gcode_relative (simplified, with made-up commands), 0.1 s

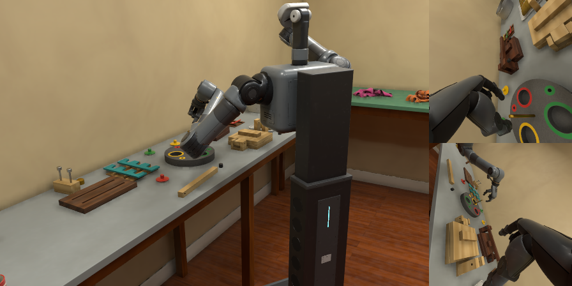R 507 -268 259, 52 25 -82, 15 91 38, 69, tips 17 -13 122, 29 101 125, 6 44 75, -13 40 67. L 517 283 183, 16 41 -90, -93 36 0, 28, tips 17 -16 124, 26 -76 125, 6 -44 75, -13 -40 67. Base. Camera -1303 942 712, 88 -37 -31, -40 -92 -4

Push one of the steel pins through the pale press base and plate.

T1 G91 G1 X0.0 Y0.0 Z0.0 A0.0 B0.0 C0.0 S68.5
T2 G91 G1 X-4.5 Y22.9 Z1.3 A0.3 B-0.3 C1.2 S12.6
T2 M100 (thumb) 1.0 -18.2 -2.0
T2 M100 (index) -1.1 16.8 -4.0
T2 M100 (middle) 0.0 -0.2 -2.4
T2 M100 (ring) 0.0 0.0 -2.1
